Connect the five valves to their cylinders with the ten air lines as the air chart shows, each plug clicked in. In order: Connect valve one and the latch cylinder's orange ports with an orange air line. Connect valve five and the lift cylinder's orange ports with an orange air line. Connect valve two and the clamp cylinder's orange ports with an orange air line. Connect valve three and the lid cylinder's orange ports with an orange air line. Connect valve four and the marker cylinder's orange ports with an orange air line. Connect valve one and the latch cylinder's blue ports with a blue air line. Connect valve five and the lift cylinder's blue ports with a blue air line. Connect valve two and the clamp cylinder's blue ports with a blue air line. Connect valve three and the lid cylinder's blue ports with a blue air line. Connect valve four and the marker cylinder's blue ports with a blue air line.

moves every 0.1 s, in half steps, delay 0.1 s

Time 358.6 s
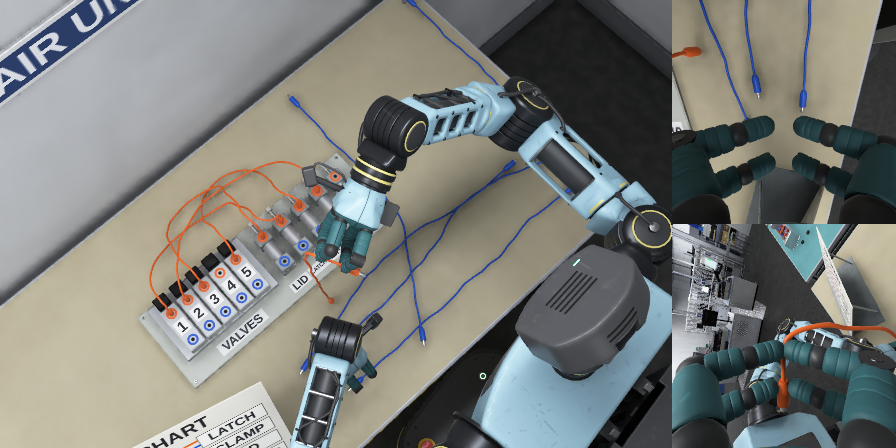C572 R483788324457546423488582556000t519494609i519507609m481511608r481488608e558813395 L485900312501600502566501425013t519514609i519485609m481485609r481515609e470853236

hold
hold
hold
hold
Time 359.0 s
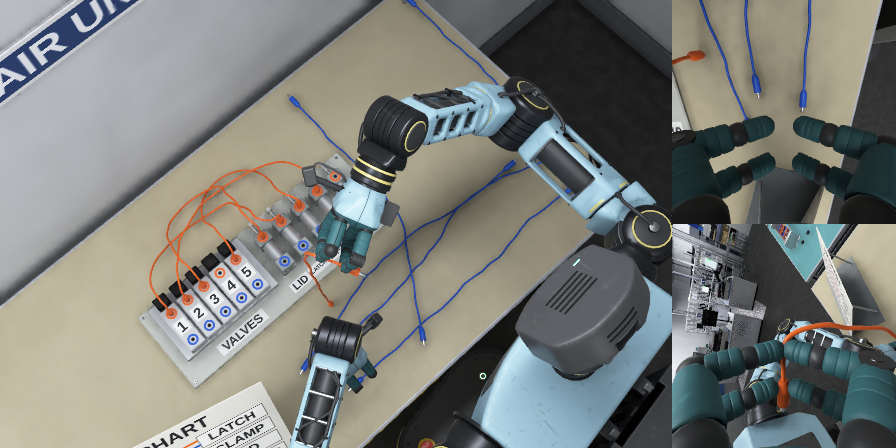C572 R483788324457546423488582556000t519494609i519507609m481511608r481488608e558813395 L485900312501600502566501425013t519514609i519485609m481485609r481515609e470853236

hold
R498498504
R489498509
R468498512
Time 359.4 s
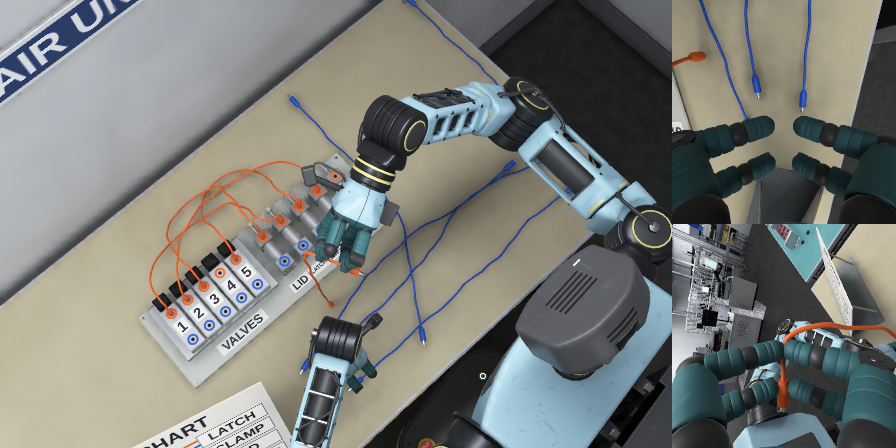C572 R483788324457546423488582556000t519494609i519507609m481511608r481488608e557813395 L485900312501600502566501425013t519514609i519485609m481485609r481515609e470853236

R447500512
R426500503
R415500493
R416498482
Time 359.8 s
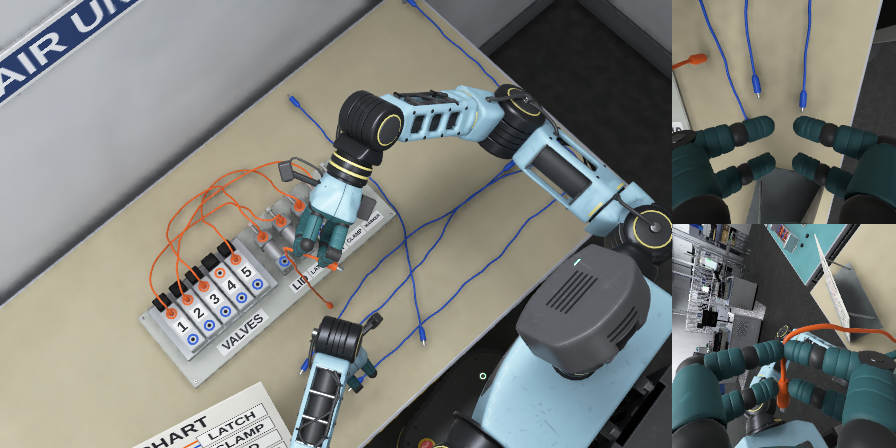C572 R473788326457546422488582556000t519494609i519507609m481511608r481488608e554811391 L485900312501600502566501425013t519514609i519485609m481485609r481515609e470853236

R426500476
R455500482
R485502495
R525502516
